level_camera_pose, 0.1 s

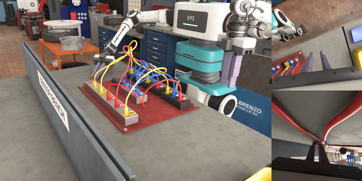R -233 446 1200, -28 44 -85, 95 0 -32, 13. L 333 293 737, 0 100 0, 32 0 -95, 30. Base. Camera 1342, 0 41 91, 100 -1 0
R442612550472544415595500468013 L583573434500600500532500405030 B500500500

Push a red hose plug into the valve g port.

R442608550473546415595500470000
